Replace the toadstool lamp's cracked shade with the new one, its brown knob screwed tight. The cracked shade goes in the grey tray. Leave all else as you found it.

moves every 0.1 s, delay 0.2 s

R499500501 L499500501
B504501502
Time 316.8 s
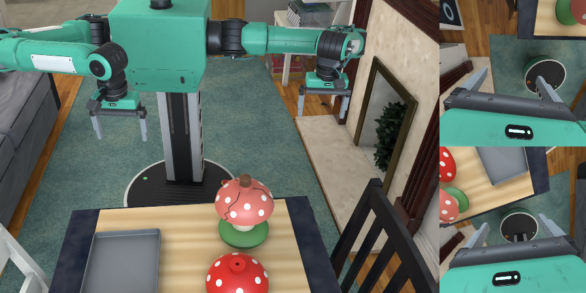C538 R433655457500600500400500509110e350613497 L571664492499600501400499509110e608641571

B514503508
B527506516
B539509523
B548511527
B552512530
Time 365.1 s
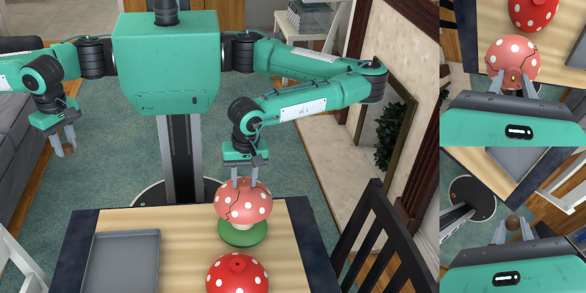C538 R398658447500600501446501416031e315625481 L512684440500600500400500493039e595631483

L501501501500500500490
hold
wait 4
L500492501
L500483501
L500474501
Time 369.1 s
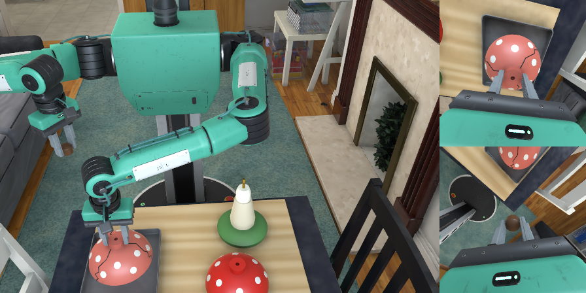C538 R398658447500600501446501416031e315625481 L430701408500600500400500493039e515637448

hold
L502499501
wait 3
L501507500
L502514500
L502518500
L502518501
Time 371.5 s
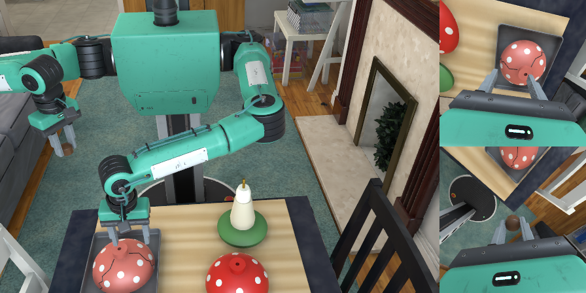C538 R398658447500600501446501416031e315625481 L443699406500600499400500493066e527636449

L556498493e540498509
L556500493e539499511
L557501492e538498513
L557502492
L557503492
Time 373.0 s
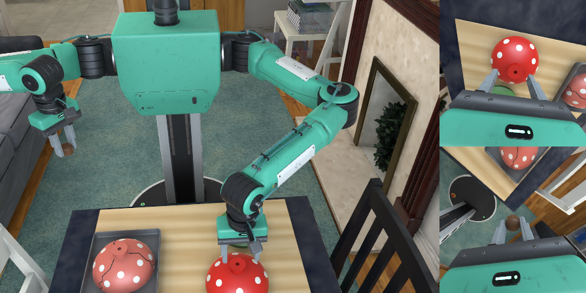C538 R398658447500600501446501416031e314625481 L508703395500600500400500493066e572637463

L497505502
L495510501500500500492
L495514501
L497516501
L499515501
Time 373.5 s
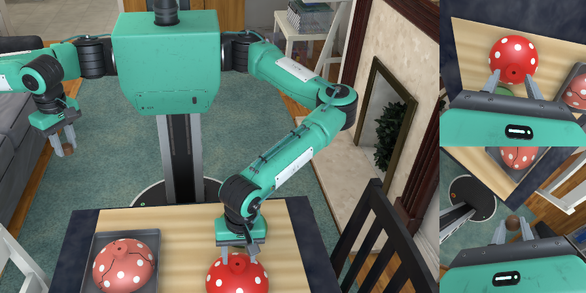C538 R398658447500600501446501416031e314625481 L507706396500600500400500493056e571638463

L500513501
L501508501
hold
hold
L500500501500500500460
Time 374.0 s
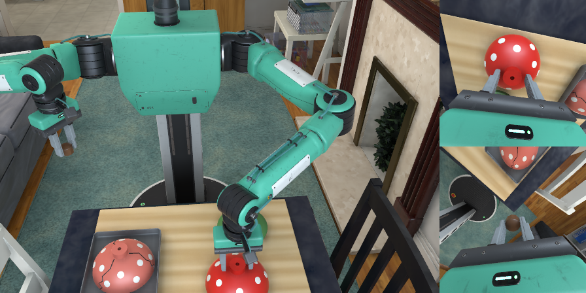C538 R398658447500600501446501416031e314625481 L506712396500600500400500493056e570641462

L500500501500500500460
L500501501500500500460
L500501501500500500490
L501501501500500500490
L501501501500500500490
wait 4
Re502499498 L500492501e499492499
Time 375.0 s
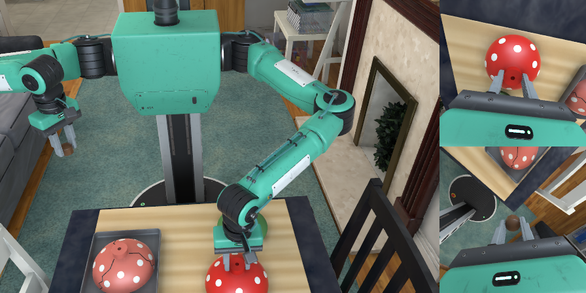C538 R398658447500600501446501416031e314625481 L506712396500600500400500493039e570641462

L500481501
L500466501
L500456502
L500449502e500476501
L500448503e498472501
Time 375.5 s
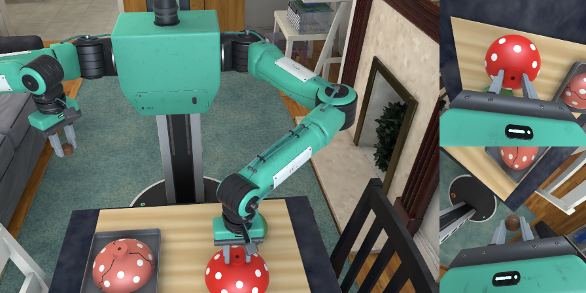C538 R398658447500600501446501416031e314625481 L506702396500600500400500493039e570637463

L501448504
L502448508
L502449514
L503452520e507476509
L505459530e513479513
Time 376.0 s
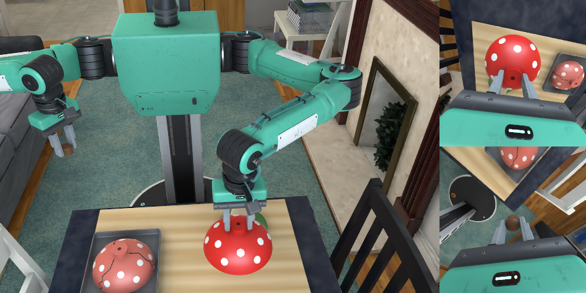C538 R398658447500600501446501416031e314625481 L506674398500600500400500493039e572624465

L505469540e518483517
L506484548e523492520
L507494552e526498522
L508501554e526500523
L507505552e525502523
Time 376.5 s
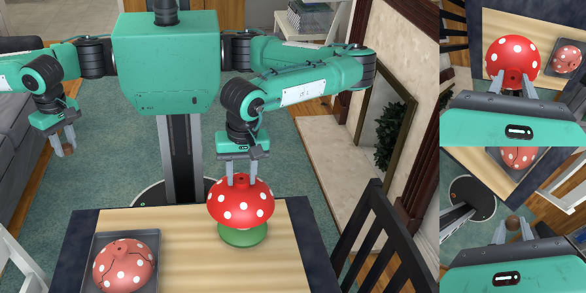C538 R398658447500600501446501416031e314625481 L509657417500600500400500493039e580615473

L506517545e521507519
L504529536e517512514
L503535522e510514507
L501532508e504513501
L500524502e501509499
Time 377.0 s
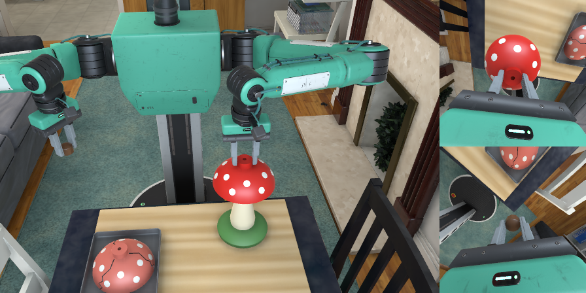C538 R398658447500600501446501416031e314625481 L512665440500600500400500493039e593618484

L500516501
hold
L500503501
L500501501
hold
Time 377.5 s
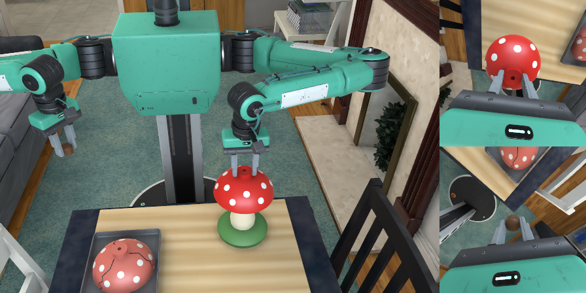C538 R398658447500600501446501416031e315625481 L512674440500600501400500493039e594623484

hold
hold
hold
L499500501
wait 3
L501504500
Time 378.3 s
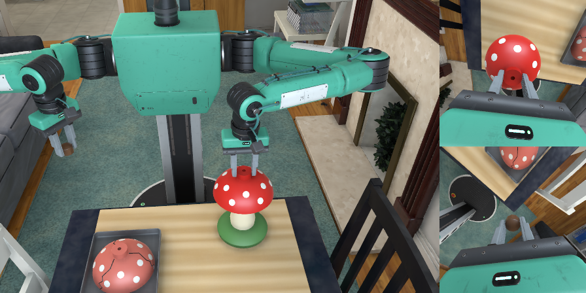C538 R398658447500600501446501416031e315625481 L511674440500600501400500493039e594623484

L501508500
L501509500
L500508501
L500505502
hold
hold
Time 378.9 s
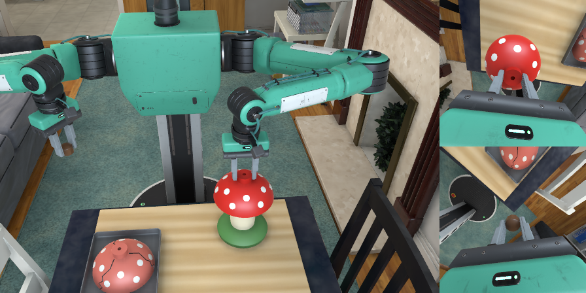C538 R398658447500600501446501416031e315625481 L512678440500600501400500493039e594624484

hold
L500507500
L500514500
L500516501
L500513501499500500527
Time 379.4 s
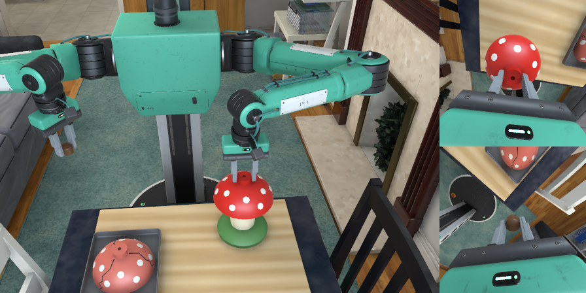C538 R398658447500600501446501416031e315625481 L512680440500600501400500493039e594625484

hold
L500503502
hold
hold
hold
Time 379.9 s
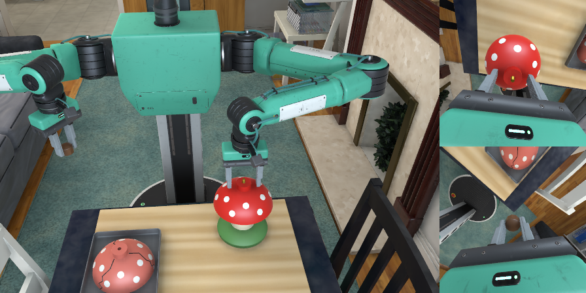C538 R398658447500600501446501416031e315625481 L512684440500600500400500493066e594628484

R510501500500499500500 L501492500
R521502500500498500500 L501483501
R535503499500497500500 L505471502
R546504498499497500500e534491466 L511464504e505482509
R553504497499497500500e541489462 L525468507e513486520
R555504498500497499500e545491463 L538478511e522495531
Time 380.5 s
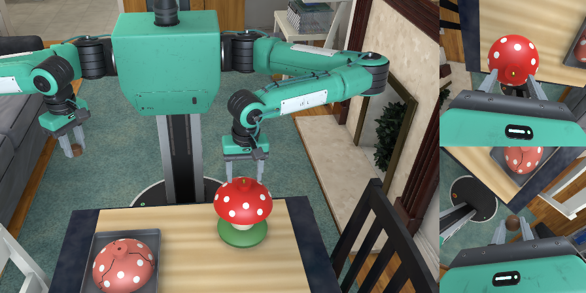C538 R406659447500600501448501415031e320624474 L512677440500600500400500493066e595625485

R557504498500497499500e548493465 L546487514e526502538
R556505498500497500500e550494468 L549490514e525505540
R555505498499497500500e551494472 L549492514e522506540
R555504498499497499500e552496475 L548492514
R554504498499497499500e552496479 L547492514
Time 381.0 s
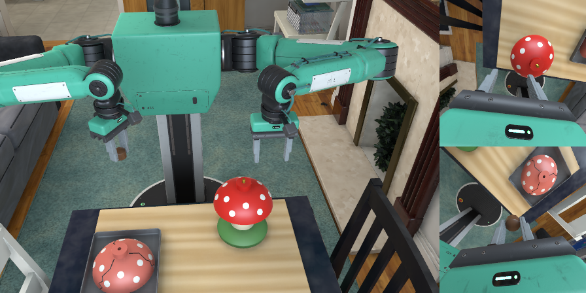C538 R435661445500600501452501412031e344620455 L532666445500600499400500493066e606623501

R554505497500497499500e553497482 L548491514
R554505497500497499500 L548491514
R555504497499497499500 L547491514
R554505497 L545492513
R554505497500497500500 L542493512
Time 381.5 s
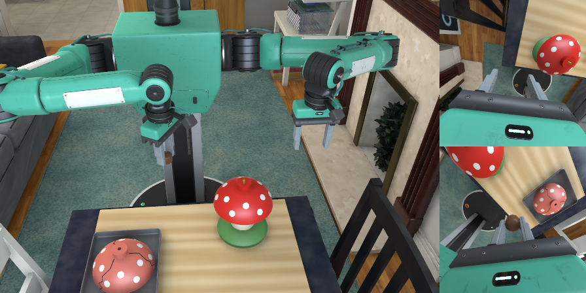C538 R465663443500600501457501410031e373618444 L558661452499600499400499493066e615627524

R553506497500497500500 L532494509
R553506497499497499500 L521496507
R552508497499497499500e552499505 L510498504
R548510498499497499500
R537512498499497499500
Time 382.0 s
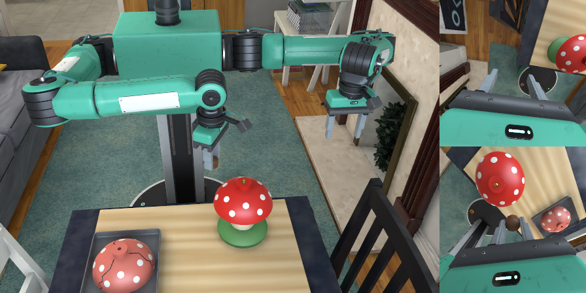C538 R494665441500600501462501408031e402620442 L578657457499600500400499493066e618631537

R524513499500497499500
R511511499500497499500
R503509500499497499500
R499507500499497500500
R498507501500497500500
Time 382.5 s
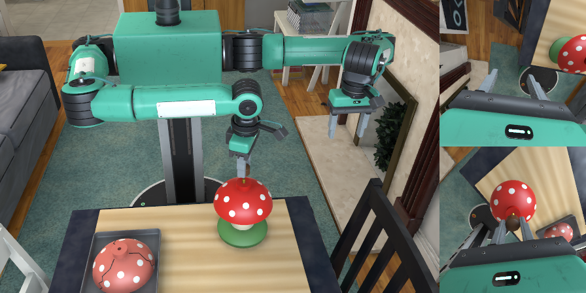C538 R512671440500600501467501406031e419622445 L579657457500600500400500493066e618632537

R498507501 L499500501
R498506501500498500500
R499504501500498500500
hold
hold
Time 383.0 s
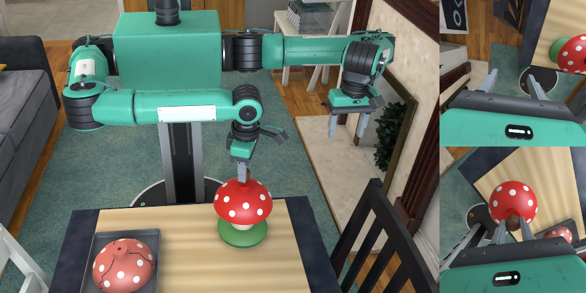C538 R512675440500600501472501404031e419624444 L579657457500600500400500493066e618632537

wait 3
R497500501 L498500501
hold
hold
R499500501
hold
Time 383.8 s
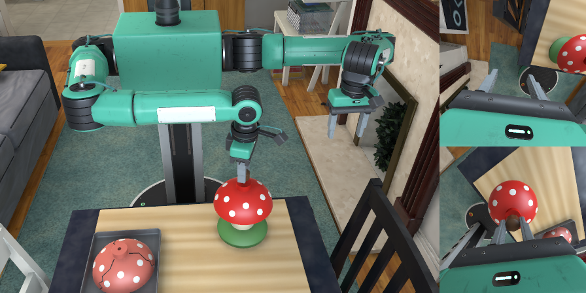C538 R512675440500600501472501404031e419624444 L578657457500600500400500493066e618632537

hold
R499502501
R499504501
R499506501
R499506501
R499505501
R499506501499500500500
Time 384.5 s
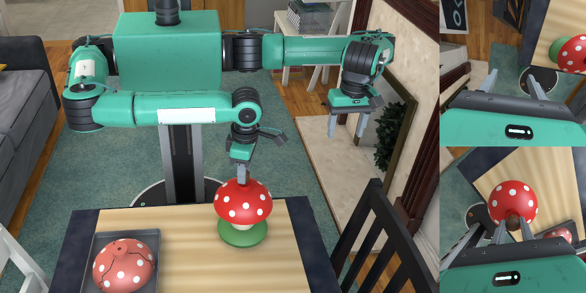C538 R512676440500600501472501404031e419625444 L578657457500600500400500493066e618632537

hold
hold
hold
R498502500500523500500
R498502500500546500500
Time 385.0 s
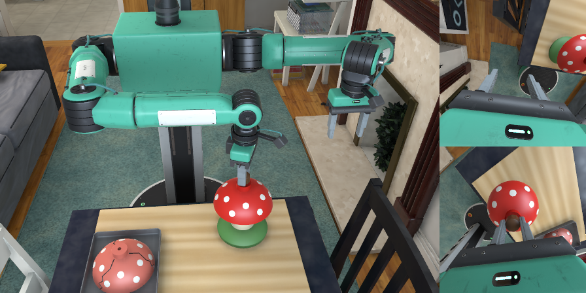C538 R512678440500600500473500404031e419625444 L578657458500600500400500493066e618632537

R498502500500556500500
R499502500500557500500
R498502500500558500500
R498502500499558500500
R498502500500558500500
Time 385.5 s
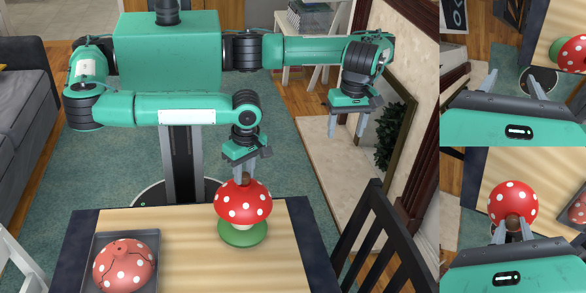C538 R512678440500600500416500446031e419624444 L578657458500600500400500493066e618632537

R498502500500558500500
R498502500500557500500e502490502
R498502500499558500500
R498502500499557500500
R497502500500557500500
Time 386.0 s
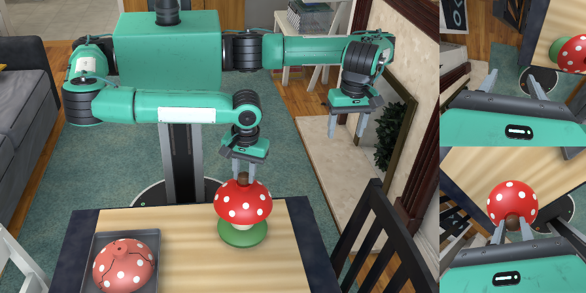C538 R512678440501600501411500546031e419620445 L578657457500600500400500493066e618631537

R497502500500557500500
R497502500500558501500
R497502500500558501500e504488504
R497502500500558500500
R497502501500557500500
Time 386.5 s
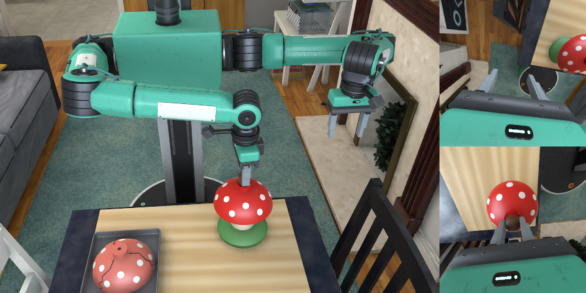C538 R512678440501600500495500600031e419616446 L578657457500600500400500493066e618631537

R497502501500557500500
R497502501500557500500
R497502501500557500500
R498502501500558500500e505485507
R498501501500558500500
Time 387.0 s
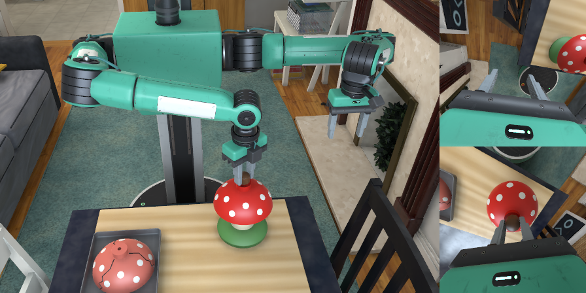C538 R512678440501600500583499555031e420610448 L578657457500600500400500493066e618631537

R498501501500557500500
R498501501500554500500
R498501501500537500500
R498501501500518500511
R498501501500506500500
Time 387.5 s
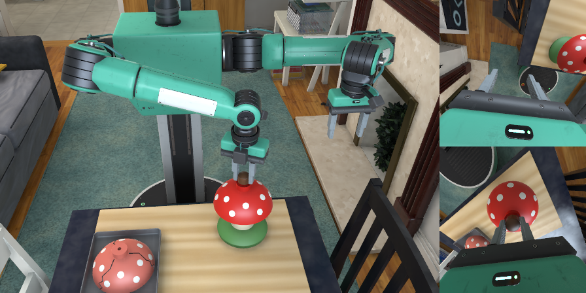C538 R512678440500600500590500457031e422602451 L578657457500600500400500493066e618632537

hold
hold
R499500501500496500500
R499501501500477500500
R499501501500456500500
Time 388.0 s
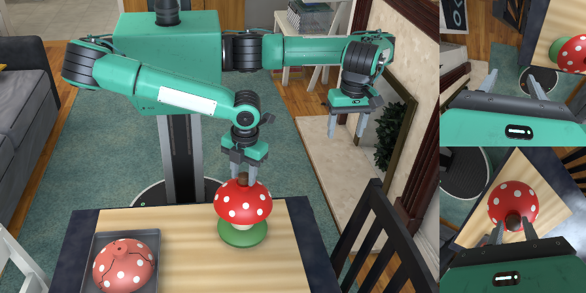C538 R512678440500600500582500443042e422601452 L578657457500600500400500493066e618632537

R499500501500446500500
R499501501500443500500
R499501501500443500500
R499501501500443500500
R499500501500443500500
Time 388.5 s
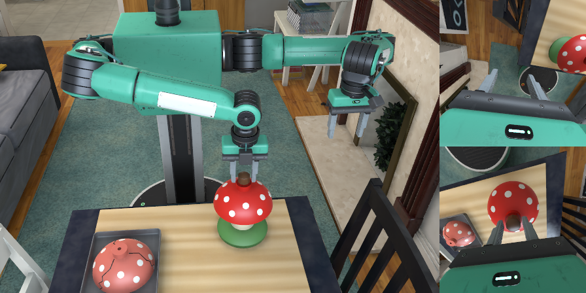C538 R512678440500600500599500513042e421607449 L578657457500600500400500493066e618632537

R499500501500443499500
R499501501500443499500
R499501501500443500500e501508498
R499501501500443500500
R499500501500443500500
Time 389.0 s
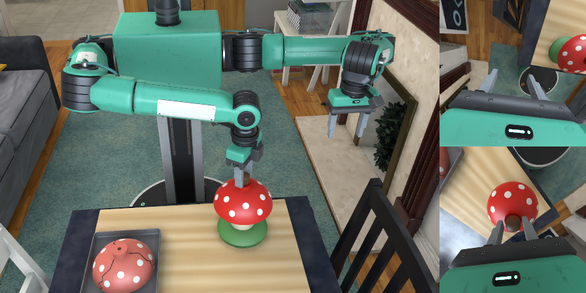C538 R512678440501600500538500592042e419614446 L578657457500600500400500493066e618632537

R499501501500443500500
R499500501500442500500
R499501501500443500500
R499500501500443500500
R499501501500443500500
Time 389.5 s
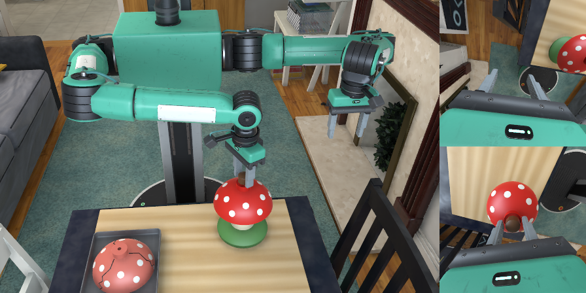C538 R512678440500600500439500579042e419619445 L578657457500600500400500493066e618632537

R499500501500443500500
R499500501500443500500
R499501501500443500500
R499501501500443500500
R499500501500443500500
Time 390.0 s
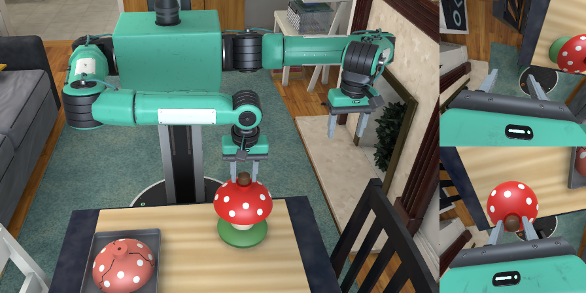C538 R512678440500600500401500486042e419623444 L578657457500600500400500493066e618632537

R498500501500443500500
R499501501500447500500
R499501501500466500500
hold
hold
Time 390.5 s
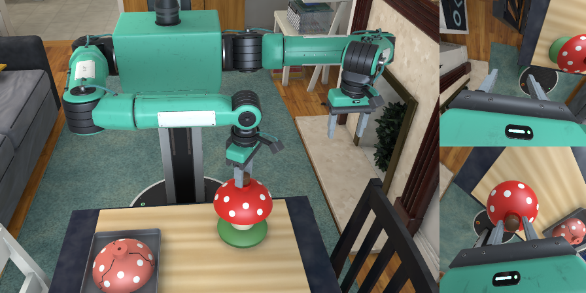C538 R512678440500600500460500408042e419626444 L578657457500600500400500493066e618632537

R499500501500500500460
R499500501500500500460
R499500501500500500469
hold
hold
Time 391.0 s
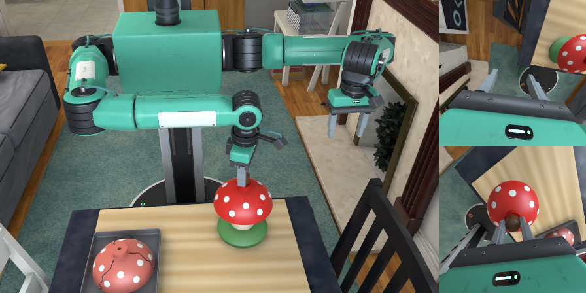C538 R512678440500600500471500404031e419627444 L578657457500600500400500493066e618632537

hold
R499500501500523499500
R499500501499546499500e501493501
R499500501500557500500
R499500500500557500500
R498500500500557500500
R498500500500556500500
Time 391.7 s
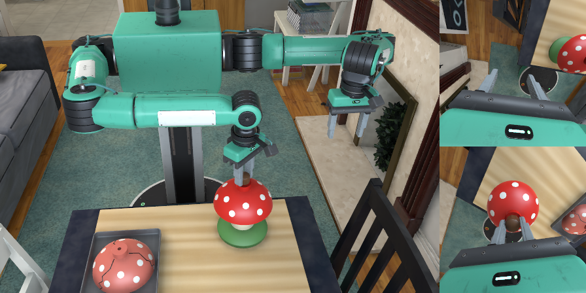C538 R512678440501600500426501433031e419625444 L578657457500600500400500493066e618632537

R498500500500556500500e502489502
R498500500500557500500
R498500500500557500500
R498500500500557500500
R498500500500557500500
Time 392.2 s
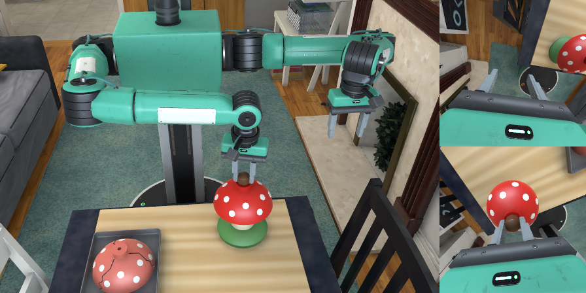C538 R512679440501600500404501529031e419621445 L578657457500600500400500493066e618631537

R498500500500557500500
R497500500500557500500
R497500500500557500500
R497500500500557501500
R498500501500557501500e505487505
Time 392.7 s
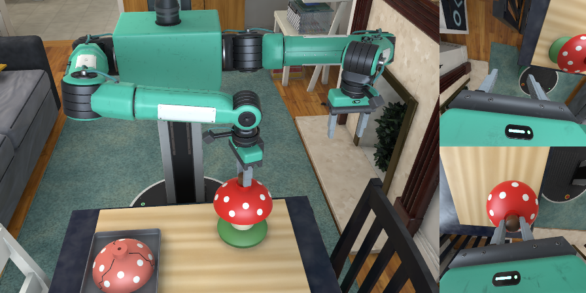C538 R512679440501600500476500597031e419617446 L578657457500600500400500493066e618631537

R498500501500557500500
R497500501500557500500
R497500501500557500500
R497500501500557500500
R498500501500556500500
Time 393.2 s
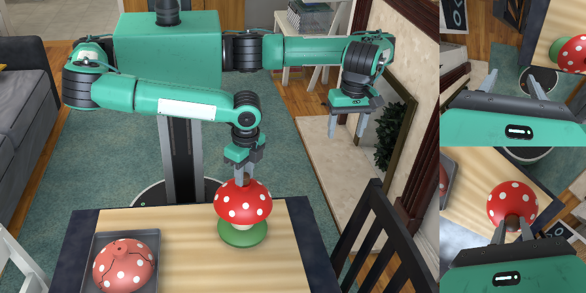C538 R512679440501600500572499569031e420611447 L578657457500600500400500493066e618632537

R498500501500556500500
R498500501500557500500e506484507
R498500501500553500500
R498500501500537500500
R498500501500518500511
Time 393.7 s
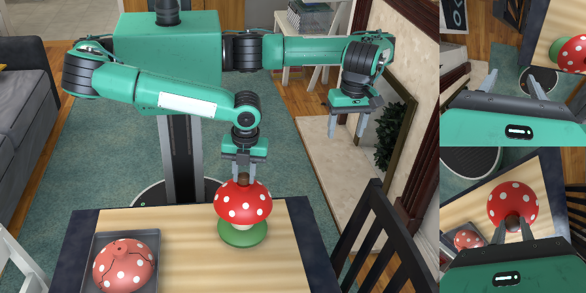C538 R512679440500600500596500473031e421605450 L578657457500600500400500493066e618632537

R498500501500506500500
hold
R499500501
R499500501500496500500
R499500501500477500500
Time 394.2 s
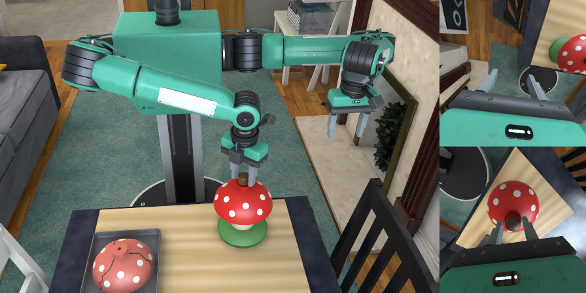C538 R512679440500600500581500441042e422602451 L578657457500600500400500493066e618632537

R499501501500456500500
R499501501500445500500
R499501501500443500500
R499501501500443500500
R499500502500442499500
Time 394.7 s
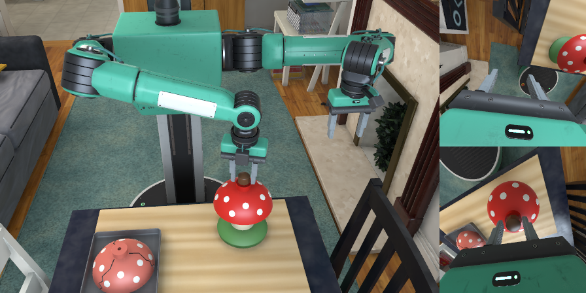C538 R512679440500600500600500490042e421606449 L578657457500600500400500493066e618632537

R499500501500442500500
R499501501500443500500
R499501501500443500500
R499501501500443500500
R499500501500443500500
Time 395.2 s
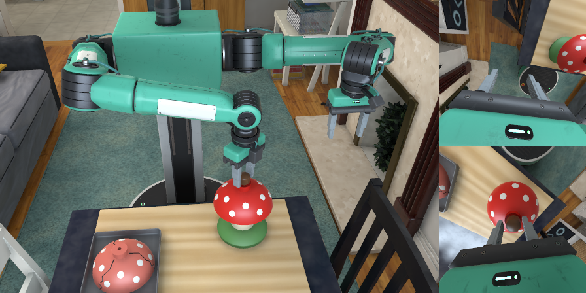C538 R512679440500600500558500582042e420613447 L578657457500600500400500493066e618632537

R499500501500443500500
R499500501500444500500e500506499
R499501501500443499500
R499501501500443500500
R499501501500443500500
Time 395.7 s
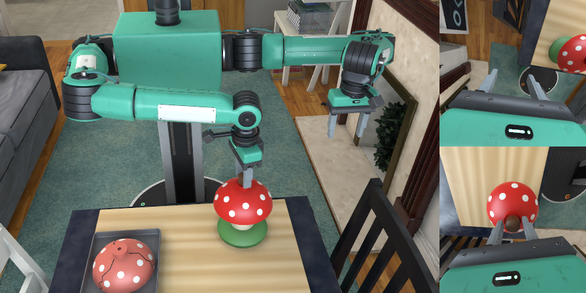C538 R512679440500600500459500591042e419618445 L578657457500600500400500493066e618632537

R499500501500443500500
R499500501500443500500
R499500501500443500500
R499501502500443500500
R499501501500443500500
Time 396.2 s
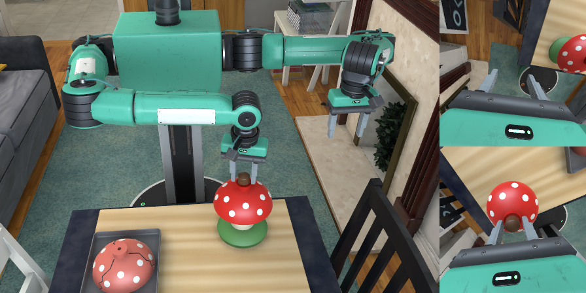C538 R512679440501600500400501509042e419623444 L578657457500600500400500493066e618631537

R499500501500443500500
R499500501500443500500
R499501501500447500500
R499501501500467500500
R499500501499487500500
